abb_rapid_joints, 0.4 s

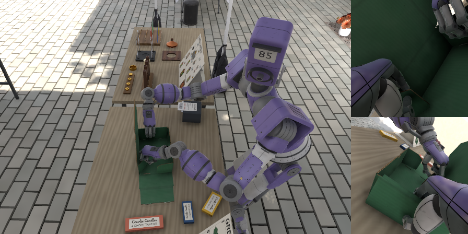R joints 65 30 -21 68 80 -91 -77, 538 -196 36, 1 12 -99, 4 99 12, 10, tips 17 40 120, 21 64 123, 4 65 123, -12 68 120. L joints 56 18 -47 96 5 -51 21, 592 1 43, 41 -1 -91, -79 50 -36, 0, tips 15 -40 105, 19 -53 108, 7 -46 61, -10 -43 56. Torso joints 429. Base. Camera 573 857 1108, -12 -73 -67, -99 14 1
T_ROB_R: MoveAbsJ [64.9,29.6,-21.1,68.2,79.6,-90.6,-77.3], vmax, fine, tool0;
T_ROB_R: g_MoveTo 9.7;
T_ROB_R: Set_thumb [16.7,39.9,119.9];
T_ROB_R: Set_index [20.7,63.8,123.3];
T_ROB_R: Set_middle [4.3,65.4,123.0];
T_ROB_R: Set_ring [-12.3,68.4,120.4];
T_ROB_L: MoveAbsJ [56.3,18.0,-46.7,96.2,4.7,-51.4,21.1], vmax, fine, tool0;
T_ROB_L: g_MoveTo 0.0;
T_ROB_L: Set_thumb [14.9,-39.7,105.3];
T_ROB_L: Set_index [19.1,-53.2,108.4];
T_ROB_L: Set_middle [6.5,-46.0,60.7];
T_ROB_L: Set_ring [-10.1,-42.9,55.9];
Set_torso [428.8];
Set_base [0.0,0.0,0.0];

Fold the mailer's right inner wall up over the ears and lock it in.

T_ROB_R: MoveAbsJ [67.0,29.1,-25.3,70.2,74.0,-91.1,-73.0], vmax, fine, tool0;
T_ROB_R: g_MoveTo 0.0;
T_ROB_R: Set_thumb [18.8,60.6,111.2];
T_ROB_R: Set_index [20.8,49.6,120.0];
T_ROB_R: Set_middle [4.3,53.4,121.1];
T_ROB_R: Set_ring [-12.3,65.3,120.4];
T_ROB_L: MoveAbsJ [56.1,17.9,-46.8,94.9,5.2,-50.4,21.1], vmax, fine, tool0;
T_ROB_L: Set_thumb [20.1,-55.5,95.3];
T_ROB_L: Set_index [22.2,-38.1,96.5];
T_ROB_L: Set_middle [6.5,-45.3,62.6];
T_ROB_L: Set_ring [-10.0,-42.1,56.5];
Set_base [-0.1,0.1,0.0];
